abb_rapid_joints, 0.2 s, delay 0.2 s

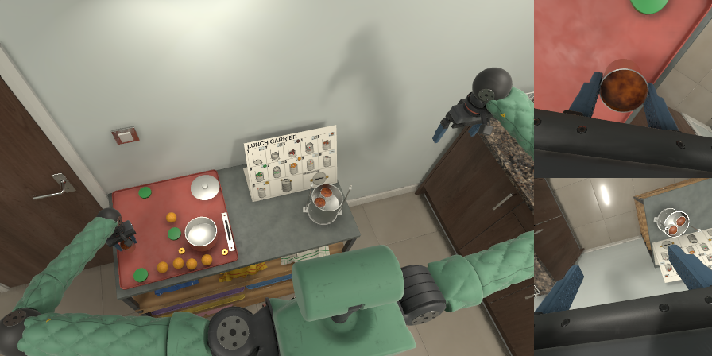R joints 168 83 -131 121 -63 116 -138, 472 -507 696, 0 0 -100, 0 100 0, 110. L joints 86 78 -116 101 87 -64 43, 603 612 87, -9 -3 -100, -34 94 0, 52. Torso joints 877. Base. Camera -71 227 1611, 49 -14 -86, -23 -97 3
T_ROB_R: MoveAbsJ [168.4,82.7,-131.1,121.1,-62.5,116.4,-138.4], vmax, fine, tool0;
T_ROB_R: g_MoveTo 110.0;
T_ROB_L: MoveAbsJ [85.6,78.5,-116.2,101.1,86.8,-64.1,42.6], vmax, fine, tool0;
T_ROB_L: g_MoveTo 51.7;
Set_torso [877.3];
Set_base [0.0,0.0,0.0];

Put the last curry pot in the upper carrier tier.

T_ROB_R: MoveAbsJ [168.4,82.7,-131.2,121.1,-62.6,116.3,-138.5], vmax, fine, tool0;
T_ROB_L: MoveAbsJ [88.0,76.1,-115.8,109.5,84.5,-66.8,56.4], vmax, fine, tool0;
T_ROB_L: g_MoveTo 49.5;
Set_base [0.0,0.1,0.0];
